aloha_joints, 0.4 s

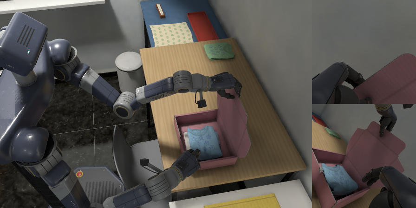R joints 40 41 -37 94 64 -74 -33, 570 -159 1028, 28 29 -91, 64 66 40, 82, tips 15 -2 124, 24 95 126, 6 95 126, -10 40 66, -21 39 60. L joints -24 67 8 60 -36 -57 22, 767 56 1178, 59 8 -80, -80 -11 -59, 2, tips 15 -35 124, 23 -52 125, 6 -52 124, -10 -42 56, -22 -42 51. Torso joints 601. Base. Camera 445 -641 1996, 1 63 -78, 100 -3 -1
[-0.416, 1.170, 0.148, 1.043, -0.625, -0.990, 0.383, 0.02, 0.015, -0.035, 0.124, 0.023, -0.052, 0.125, 0.006, -0.052, 0.124, -0.010, -0.042, 0.056, -0.022, -0.042, 0.051, 0.703, 0.724, -0.640, 1.633, 1.118, -1.295, -0.568, 0.85, 0.015, -0.002, 0.124, 0.024, 0.095, 0.126, 0.006, 0.095, 0.126, -0.010, 0.040, 0.066, -0.021, 0.039, 0.060, 0.601, 0.000, 0.000, 0.000]

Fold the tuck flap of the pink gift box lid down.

[-0.436, 0.959, 0.114, 1.204, -0.812, -0.741, 0.572, 0.00, 0.016, -0.044, 0.121, 0.023, -0.048, 0.123, 0.006, -0.050, 0.123, -0.010, -0.042, 0.056, -0.021, -0.041, 0.051, 0.702, 0.725, -0.641, 1.632, 1.117, -1.293, -0.569, 0.85, 0.016, -0.001, 0.125, 0.024, 0.096, 0.125, 0.006, 0.095, 0.126, -0.010, 0.040, 0.066, -0.021, 0.039, 0.060, 0.601, 0.000, 0.000, 0.000]
